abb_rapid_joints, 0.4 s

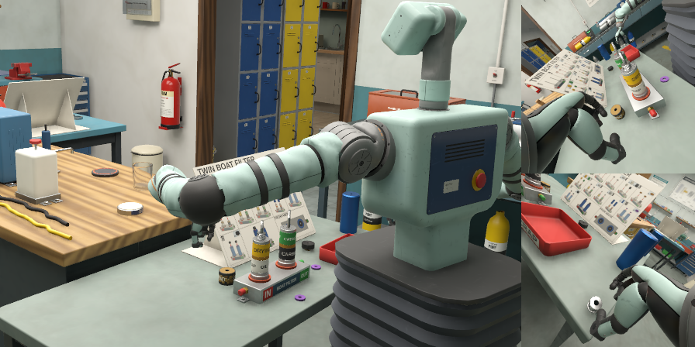R joints 1 56 -7 85 109 -65 -19, 386 -415 37, -13 23 -97, 88 48 0, 25, tips 13 14 90, 14 65 91, 5 37 62. L joints 15 77 -24 102 129 -70 -27, 378 338 148, -16 -10 -98, -50 87 -1, 21, tips 14 -16 90, 14 -63 92, 5 -36 62. Torso joints 324. Base. Camera -837 1137 722, 76 -60 -26, -61 -79 4
T_ROB_R: MoveAbsJ [0.7,56.2,-6.7,85.5,108.8,-65.4,-19.2], vmax, fine, tool0;
T_ROB_R: g_MoveTo 24.7;
T_ROB_R: Set_thumb [13.0,13.5,90.4];
T_ROB_R: Set_index [13.6,64.9,90.9];
T_ROB_R: Set_middle [5.2,36.8,62.5];
T_ROB_L: MoveAbsJ [15.3,76.6,-24.2,102.4,128.6,-70.1,-27.1], vmax, fine, tool0;
T_ROB_L: g_MoveTo 21.0;
T_ROB_L: Set_thumb [13.9,-16.2,90.2];
T_ROB_L: Set_index [13.8,-63.2,91.5];
T_ROB_L: Set_middle [5.2,-36.4,61.9];
Set_torso [324.0];
Set_base [0.0,0.0,0.0];

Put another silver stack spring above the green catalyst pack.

T_ROB_R: MoveAbsJ [1.0,53.2,-7.3,82.8,106.9,-64.5,-22.0], vmax, fine, tool0;
T_ROB_R: g_MoveTo 24.5;
T_ROB_R: Set_thumb [12.9,13.3,90.4];
T_ROB_R: Set_index [13.1,65.0,90.9];
T_ROB_R: Set_middle [5.2,36.8,62.6];
T_ROB_L: g_MoveTo 21.1;
T_ROB_L: Set_thumb [13.9,-16.4,90.2];
T_ROB_L: Set_index [13.9,-63.4,91.4];
T_ROB_L: Set_middle [5.2,-36.5,62.0];
